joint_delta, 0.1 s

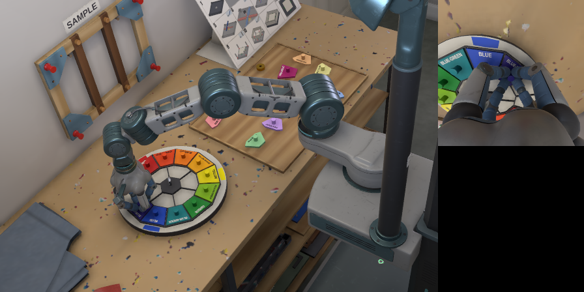R joints 2 -47 61 53 0 66 65, 593 366 45, 0 0 -100, 94 -33 0, 11, tips 0 -15 157, 14 0 157, 0 15 156, -16 0 157. Torso joints 578. Base. Camera -376 1017 1388, 48 -50 -72, -80 -58 -13

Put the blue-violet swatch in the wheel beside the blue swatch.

R498503485500499514500511t500492500i508500500m500507500r493500500 B500500500
